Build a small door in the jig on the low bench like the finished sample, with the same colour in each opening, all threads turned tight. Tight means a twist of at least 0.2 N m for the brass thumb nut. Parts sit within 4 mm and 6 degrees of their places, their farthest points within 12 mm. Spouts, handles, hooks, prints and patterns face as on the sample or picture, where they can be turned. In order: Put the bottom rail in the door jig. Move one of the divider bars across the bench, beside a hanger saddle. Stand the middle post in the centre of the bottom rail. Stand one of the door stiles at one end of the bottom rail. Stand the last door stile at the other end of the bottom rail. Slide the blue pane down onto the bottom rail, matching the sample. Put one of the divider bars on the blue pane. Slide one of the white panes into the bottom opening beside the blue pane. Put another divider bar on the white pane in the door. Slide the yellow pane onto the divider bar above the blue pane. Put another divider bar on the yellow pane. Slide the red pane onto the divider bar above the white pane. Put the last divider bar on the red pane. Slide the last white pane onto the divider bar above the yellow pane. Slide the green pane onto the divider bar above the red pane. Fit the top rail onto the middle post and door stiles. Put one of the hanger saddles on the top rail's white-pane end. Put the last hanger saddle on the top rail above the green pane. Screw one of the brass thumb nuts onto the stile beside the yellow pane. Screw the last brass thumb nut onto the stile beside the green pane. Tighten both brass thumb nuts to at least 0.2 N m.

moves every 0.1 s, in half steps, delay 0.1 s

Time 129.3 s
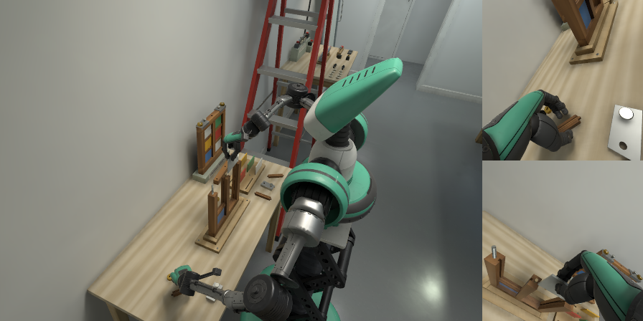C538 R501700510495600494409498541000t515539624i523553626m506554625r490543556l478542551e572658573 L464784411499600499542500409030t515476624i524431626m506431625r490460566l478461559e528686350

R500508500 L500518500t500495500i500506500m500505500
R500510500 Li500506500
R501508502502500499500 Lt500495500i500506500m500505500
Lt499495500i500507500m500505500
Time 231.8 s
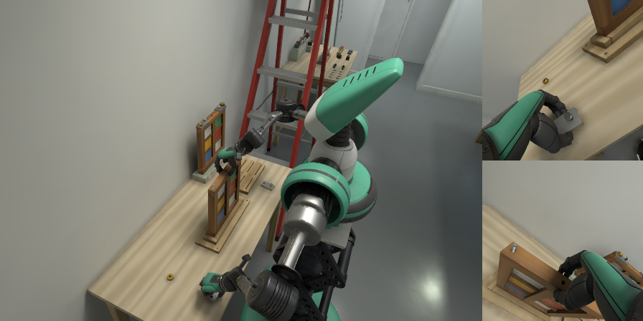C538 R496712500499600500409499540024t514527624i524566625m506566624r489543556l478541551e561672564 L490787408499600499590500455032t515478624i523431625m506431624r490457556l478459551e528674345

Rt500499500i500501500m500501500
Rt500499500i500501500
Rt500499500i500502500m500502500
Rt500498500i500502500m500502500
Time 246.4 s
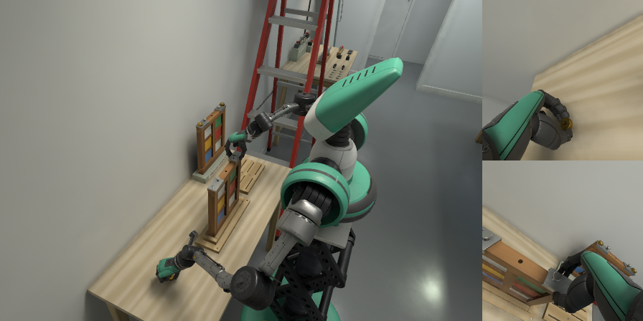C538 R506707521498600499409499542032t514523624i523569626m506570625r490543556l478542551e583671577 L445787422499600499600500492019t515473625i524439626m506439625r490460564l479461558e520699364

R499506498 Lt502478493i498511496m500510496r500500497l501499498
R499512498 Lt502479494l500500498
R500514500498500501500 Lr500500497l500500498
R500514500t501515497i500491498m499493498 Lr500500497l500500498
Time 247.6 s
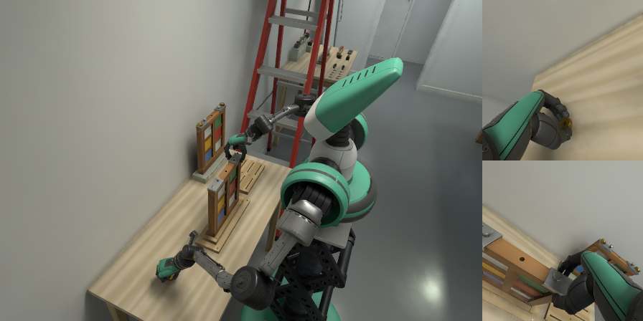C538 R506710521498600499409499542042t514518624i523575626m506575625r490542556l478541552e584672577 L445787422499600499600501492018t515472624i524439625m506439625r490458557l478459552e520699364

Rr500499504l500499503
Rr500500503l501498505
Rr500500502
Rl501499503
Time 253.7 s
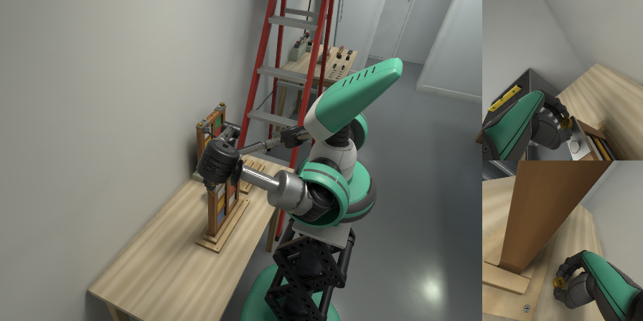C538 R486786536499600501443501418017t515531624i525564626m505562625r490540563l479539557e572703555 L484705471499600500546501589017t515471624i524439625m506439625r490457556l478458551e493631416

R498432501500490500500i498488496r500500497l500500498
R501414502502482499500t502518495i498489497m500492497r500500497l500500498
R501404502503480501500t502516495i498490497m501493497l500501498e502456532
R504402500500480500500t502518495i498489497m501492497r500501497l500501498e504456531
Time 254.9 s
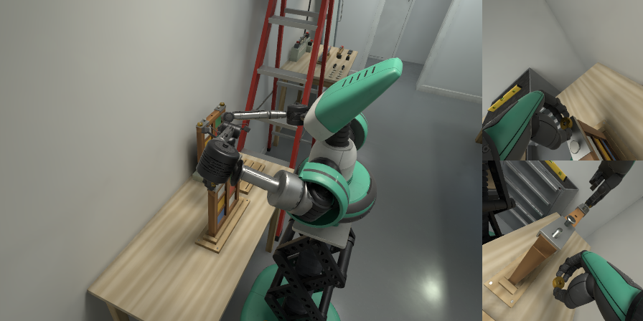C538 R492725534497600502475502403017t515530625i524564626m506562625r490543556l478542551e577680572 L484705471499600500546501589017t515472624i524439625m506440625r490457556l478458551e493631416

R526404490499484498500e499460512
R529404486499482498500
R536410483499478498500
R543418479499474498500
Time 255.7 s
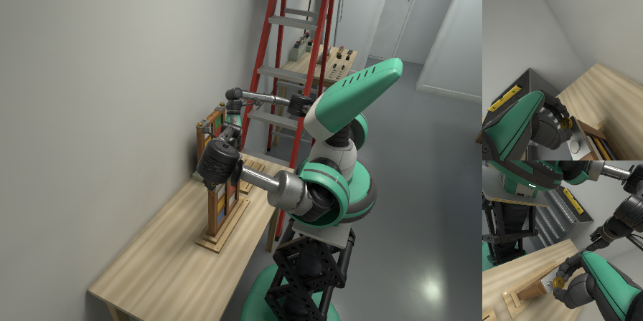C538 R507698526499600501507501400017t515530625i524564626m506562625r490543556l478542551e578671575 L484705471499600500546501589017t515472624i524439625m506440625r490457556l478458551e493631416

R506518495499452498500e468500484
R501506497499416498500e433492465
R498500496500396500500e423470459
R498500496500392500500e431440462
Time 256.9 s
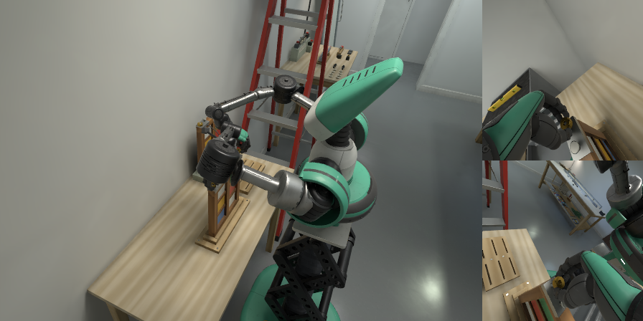C538 R509701525500600500599500513017t515530625i524564626m506562625r490543556l478542551e555644558 L484705471499600500546501589017t515472624i524439625m506440625r490457556l478458551e493631416

hold
Ri497487496
hold
hold
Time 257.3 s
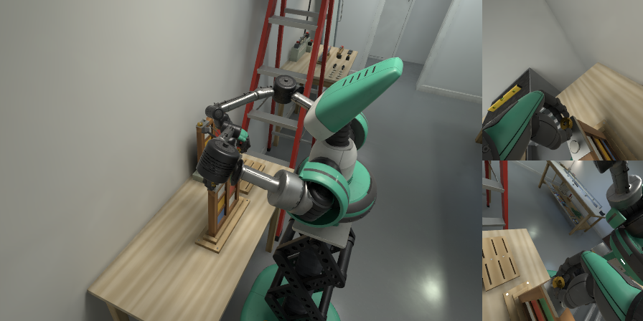C538 R509701525500600500599500513017t515530625i524564626m506562625r490543556l478542551e555644558 L484705471499600500546501589017t515472624i524439625m506440625r490457556l478458551e493631416

hold
R497500504e500486496
R495500504e499484494
R497504504e500488496 Li497513496m500510496
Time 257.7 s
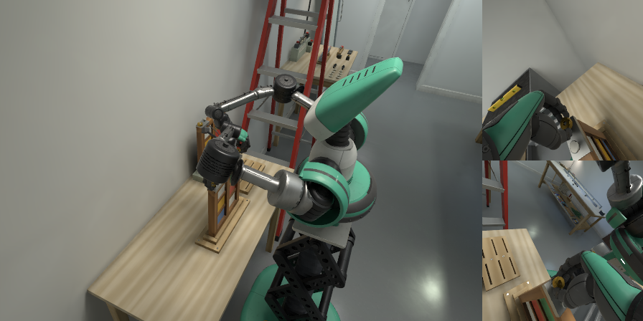C538 R508701526500600500599500512018t515530625i523564626m506562625r490543556l478542551e555642557 L484705471499600500546501589017t515472624i524439625m506440625r490457556l478458551e493631416

R500510500e497492495
R500512500
R500512500
R500508500
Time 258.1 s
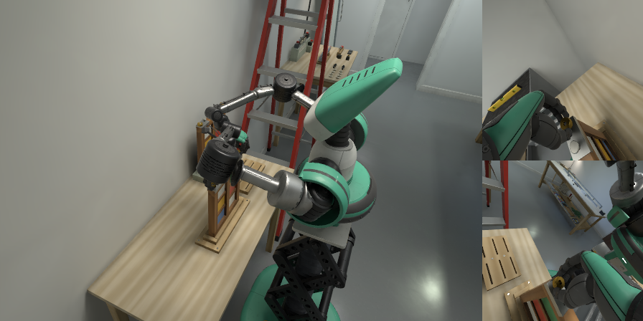C538 R508704526500600500599500512018t515530625i523564626m506562625r490543556l478542551e555641556 L484705471499600500546501589018t515472625i523440626m506440625r490457556l478458551e493631416

hold
hold
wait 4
R500498500501544502500 L500500500502542499500t501479493i498512495e511472486
R503498501501588502500 L500500500502586499500
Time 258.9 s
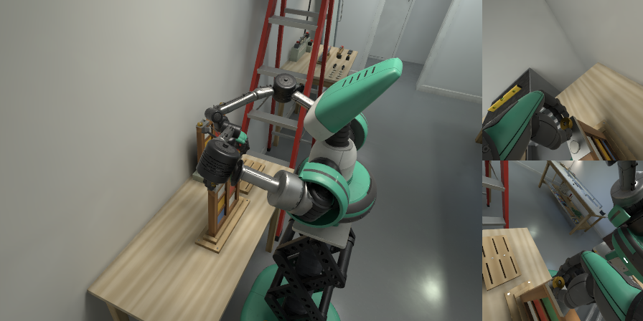C538 R508705526500600500600500509018t515530625i523564626m506562625r490543556l478542551e555642557 L484705471499600500549500587018t515472625i523439626m506440625r490457556l478458551e494629414

R503498501499606503500e537508540 L504500498500602500500
R503500501499608503500 L504500498500604500500
R501498502498608501500e559502550 L501500497500604500500
R500498500498608501500 L501500497500604500500
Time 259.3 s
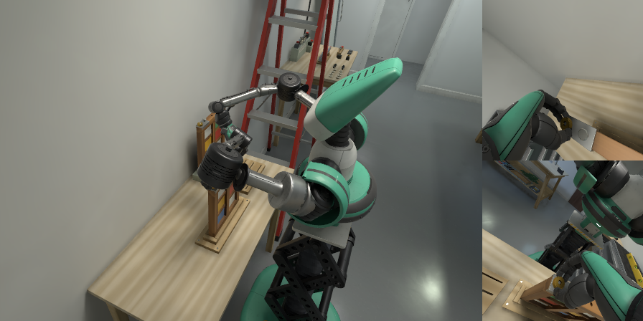C538 R508705526498600501583502444018t515530625i523564626m506562625r490543556l478542551e562644564 L484705472500600501592500539018t514472624i522440625m506440625r490457556l478458551e495627403

R502498499498608501500e581496550 L501500497500604500500
R503498501498606501500 L501500497502604499500
R503498501498606501500e590488537 L501500497502602499500e532540394
R502498499498606501500 L500500496501600502500
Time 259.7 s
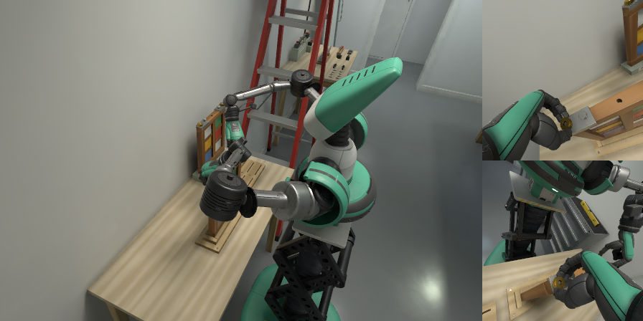C538 R509705526499600501518501402018t515530625i523564626m506562625r490543556l478542551e578643574 L484705472500600500593500462018t514472624i522440625m506440625r490457556l478458551e499632380

R502498499498604501500e582480519 L501500497501594502500
R502498499498600501500 L499500498502586499500
R500498500499590503500 L496500500502576499500e505538478
R499498498499580503500 L496500500502570499500
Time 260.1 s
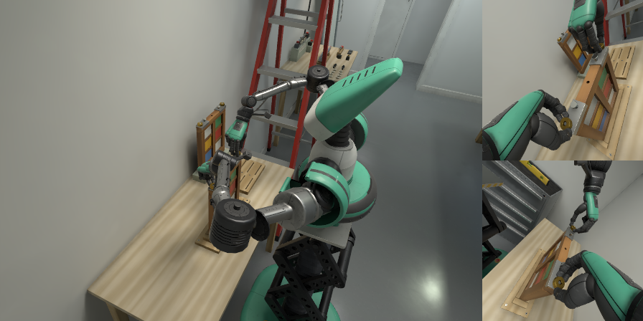C538 R509705526499600500444500417018t515530625i523564626m506562625r490543556l478542551e595639579 L485705471499600500546501411018t514472624i522440625m506440625r490457556l478458551e504639367

R501498497500572500500 L497500499501570497500e489530505
R502498499499568498500e508470489 L497500499499578498500
R502500499500570500500e503500501 L497500499500588500500
R499500498500574500500e492526511 L498500501500598500500
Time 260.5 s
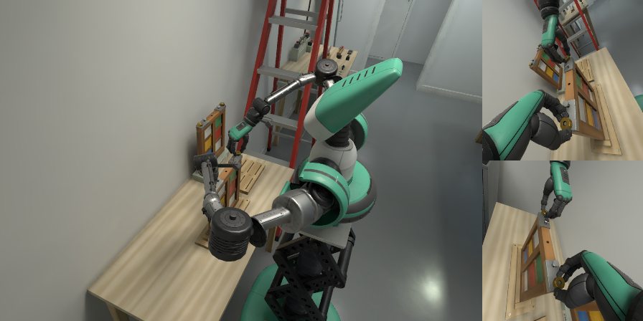C538 R509705526499600500407499464018t515530625i523564626m506562625r490543556l478542551e601632577 L484705471499600501484500401018t514472624i522439625m506440625r490457556l478458551e500646370

R500500500500582500500e473532508 L498500501500604500500
R498500501500594500500 L500500500500604500500
R498498501500604500500 L499500498500604500500
R499498498500608500500 L499500498497606499500
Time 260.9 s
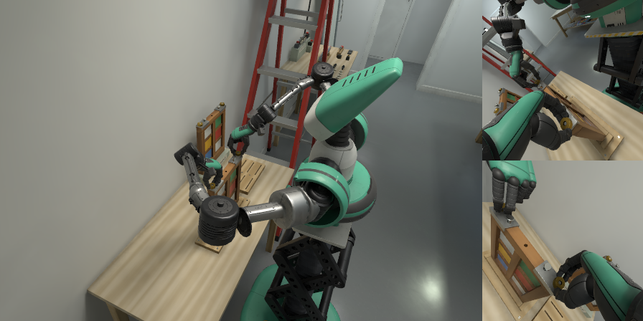C538 R509705526499600500404499527018t514530625i523563626m506562625r490543556l478542551e591634576 L484705471499600502421500439018t514472624i522440625m506440625r490457556l478458551e492649385

R499500498500610500500e396470449 L499500498498606501500
R500500500499608498500 L500500500498604501500e484492592
R500500500499608498500e408480437 L500500500496604502500e491484588
R502500499501608497500 L500500500496604502500
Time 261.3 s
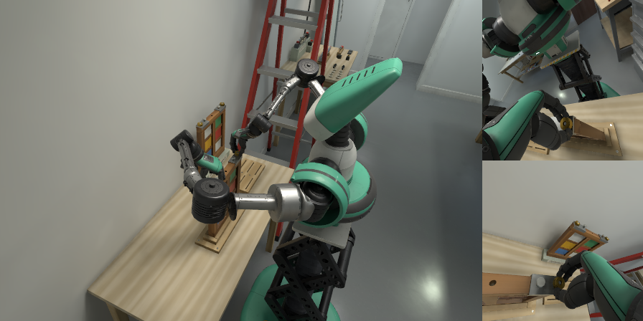C538 R509705526498600499444499583018t514530625i523563626m506562625r490543556l478542551e575629568 L484705471500600502400500503018t514472624i522440625m506440625r490457556l478458551e489649399

R502500499501608497500e430504447 L500500500499606503500e503478567
R502500499498608496500e445494444 L501500502499606503500e507466557
R502500499498592496500t502513496i499492497m500495498e463482449 L501500502497588504500t500487497i500507498m500506498e509464542
R501498497499550498500t500502500i500499500m500499500 L500500500496548502500t500498500i500501500m500501500
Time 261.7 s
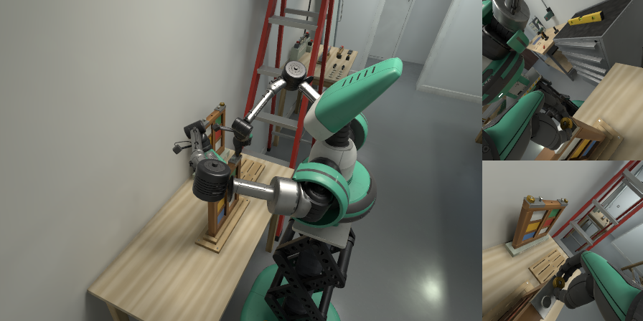C538 R509705526498600500529501596018t514530625i523563626m506562625r490543556l478542551e559627553 L484705471500600502438499578018t514472624i522440625m506440625r490457556l478458551e489643415

Rt500499500i500501500m500501500 Lt500501500i500499500m500499500
R502500499499502498500t500499500i500502500m500501500 Lt500501500i499498500m500498500
R502500499t500499500i500502500m500502500 Lt500501500i499498500m500498500
Rt500498500i500503500m500503500 Lt500502500i499498500m500497500
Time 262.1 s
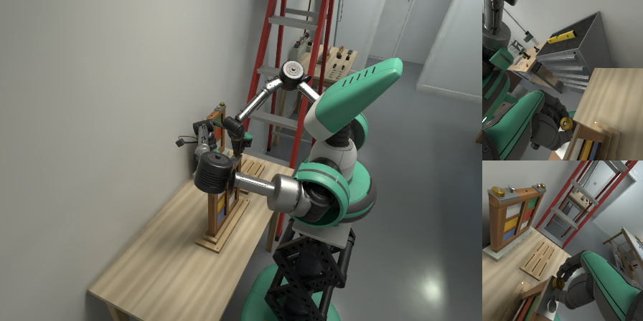C538 R509705526498600500542501591022t514528625i523565626m506564626r490543556l478542551e558627553 L484705471500600501448499586022t515475625i523438625m506438626r490457556l478458551e490642416

Rt501494500i500506500m500507500r500498502l500499502 Lt500506500i500493500m500491500r500502502l500501502
Rt501495500i500504500r500499504l500499503 L500498500t500504500i501493500r500503504
Rt501497500m501504500r500497505l501498506 Lt500501500m500495500r500502506l501502505
Rr500499506l500499504 Lt501498500i501498500l501503504
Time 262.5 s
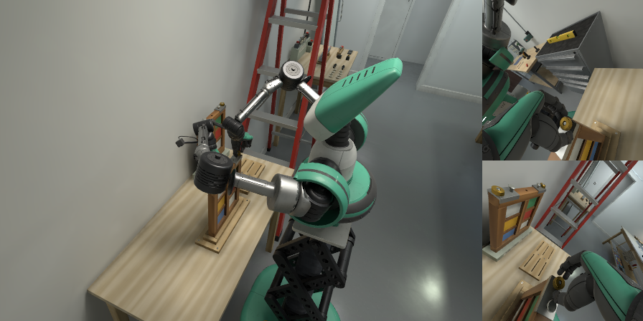C538 R509705526499600500542501591031t514524625i523570626m506570626r490542558l478541552e558627553 L484705471500600500448499585032t514479625i522432625m506431626r490459558l478459552e490642417

Rl500500503 Lr500500503l501502505
Rr500500504l500500502 Lr500500502l500501504
Rr500500502 Lr500500502
Rt501500500r500500502 Lr500500502
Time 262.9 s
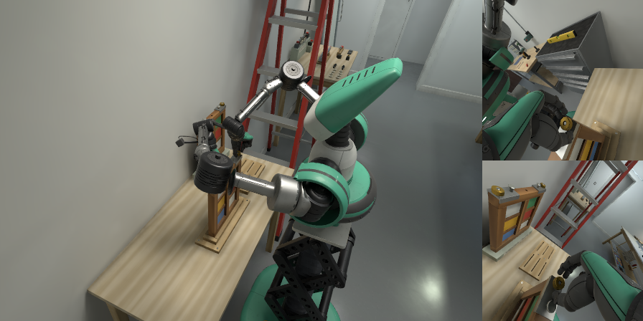C538 R509705526499600500542501591032t515523625i523570626m507571626r490540564l478540557e558627553 L484705471500600501448499585032t515477625i523430626m506430626r490460563l479461558e490642417

Rt501500500l501500501 Lr500500502
Rt501500499r500500501 Lr500500502
Rr500500501l500500501
R500496500500496500500l500499501 L500496500502498499500
R500490500500490500500 L500490500502490499500
R500484500500482500500 L502484499500480500500
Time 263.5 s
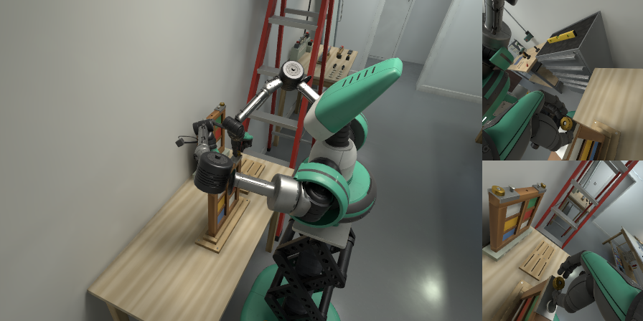C538 R509704526499600500540501592032t515523624i523570626m507571626r490540566l478539559e559626553 L484704471500600501447499585032t515477625i523430626m506430626r490460566l478461559e490642416

R502480499500472500500t500500501 L502482499500472500500
R502482499501454502500 L500484500500456500500e501492484
R500490500500428500500e537480522 L500490500500428500500e500496471
R500498500502406499500e551484533 L500496500500406500500e497504453
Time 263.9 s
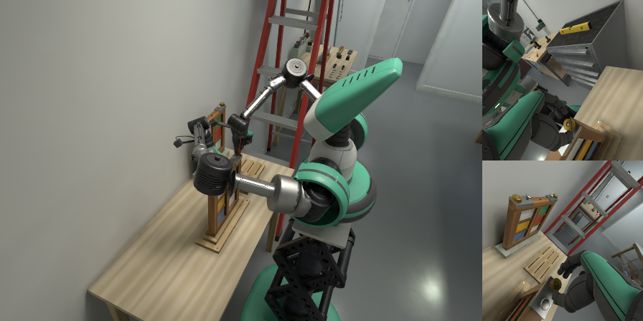C538 R509701526498600500519500598032t515523625i523570626m507571626r490540566l478539559e562624555 L484701471500600501430499571032t515477625i523430626m506430626r490460566l478461559e490641414

R502500499503398501500 L502500499502398499500
R502500499500396500500e576506557 L501500497501396497500e506504424
R502498499500396500500 L501500497501396497500
R503498501500396500500e592528558 L502500499502396499500e517498410
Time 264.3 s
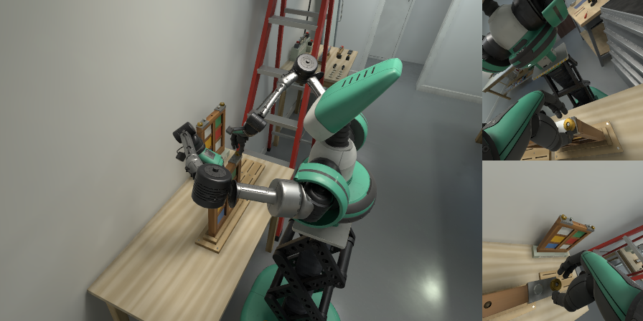C538 R509701526499600500440500580032t515523625i523570626m507571626r490540566l478539559e580624567 L484701471499600501400500496032t515477625i523430626m506430626r490460566l478461559e490642397

R503500501500396500500 L502500499500396500500
R501500502500400500500e589544544 L502498499502398499500e530496408
R501500502501404502500 L502500499502402499500
R499498503500408500500 L499500498502408499500e537490429
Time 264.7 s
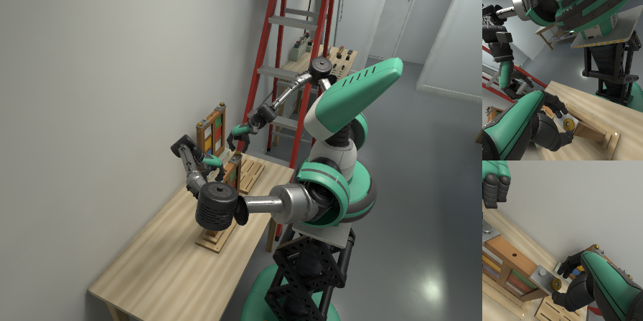C538 R509701526500600501401499516032t515523625i523570626m507571626r490540566l478539559e598632577 L484701471500600501431500427032t515477625i523430626m506430626r490460566l478461559e497641378

R499498503498416501500 L500498500503414501500
R498500501498420501500e517546516 L502498499501418502500
R498500501498422501500e496562515 L502500499500422500500
R496500502497426499500e484560512 L501500502502424499500
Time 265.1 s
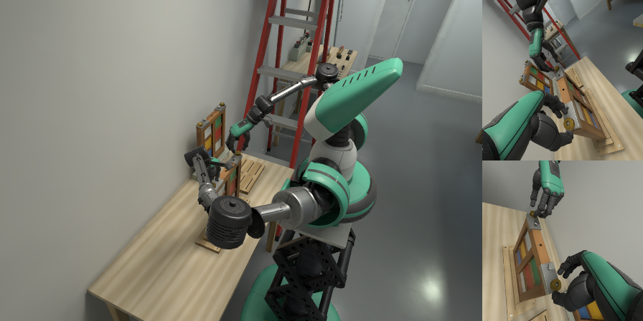C538 R509700526498600501408499461032t515523625i523570626m507571626r490540566l479539559e602639580 L484701471499600501481501402032t515477625i523430626m506430626r490460566l478461559e502639370

R499500503499428498500 L503500501501426497500e517478490
R500500500500424500500e462528500 L502500499499426498500e506498493
R498498501501422502500 L500498500500424500500e493516499
R497502499500418500500 L500500500500422500500e481524516
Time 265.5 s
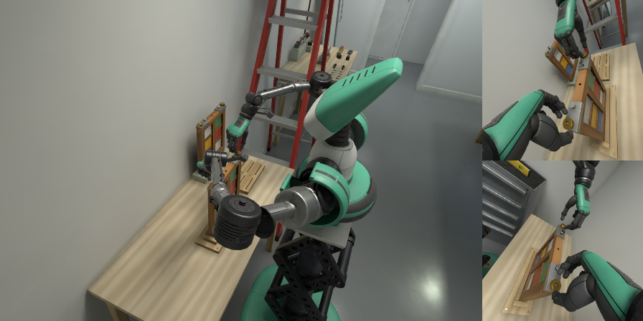C538 R509700526499600500442499418032t515523625i523570626m507571626r490540566l479539559e597648581 L485701471500600501536501407032t515477625i523430626m506430626r490460566l478461559e506635367

R497500499500410500500 L500498500500410500500e470514534
R498500501503400501500 L498498501500400500500
R501500502503396501500 L499500503500396500500
R501502502502396499500e415502461 L501500502500394500500e466458607
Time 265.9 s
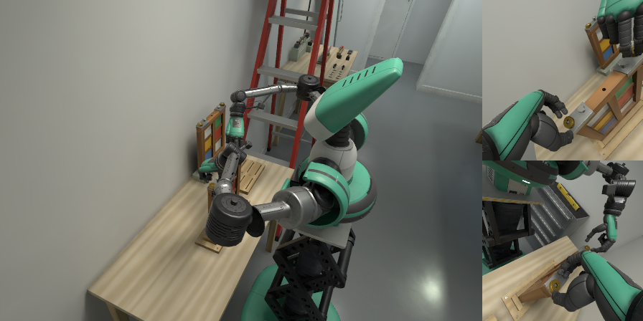C538 R509700526498600500515501401032t515523625i523570626m507571626r490540566l479539559e577651575 L485701471500600501590501456032t515477625i523430626m506430626r490460566l478461559e498635379

R501502502502396499500e421488455 L500500500500394500500
R500500500503396501500 L498500501497396499500e484466616
R500500500503396501500e437488450 L500502500496394497500e490476611
R500500500504396500500e447466450 L500498500499394498500
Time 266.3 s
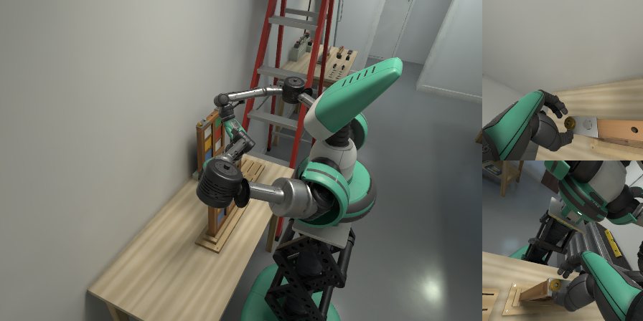C538 R509701526498600499574501433032t515523625i523570626m507571626r490540566l478539559e565650568 L484701471500600502597500523032t515477625i523430626m506430626r490460566l478461559e495630396

R500500500504396500500e457444447 L501500502499396498500e506480583
R500498500504402500500e471440454 L500500500499402498500e518466576
R500498500503438501500 L500498500497438499500
hold
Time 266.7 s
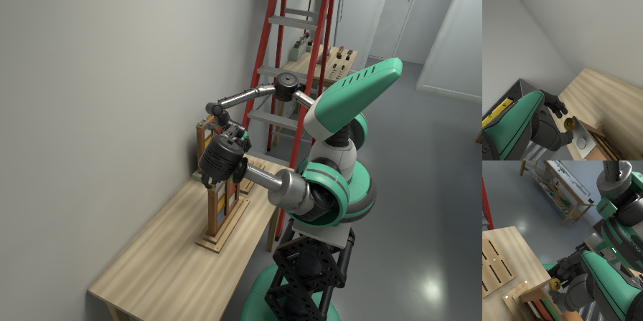C538 R509701526499600500600501503032t515523625i523570626m507571626r490540566l479539559e556641558 L484701471499600502554499584032t515477625i523430626m506430626r490460566l478461559e496625414

L502500499500498500500
hold
R500500500
hold
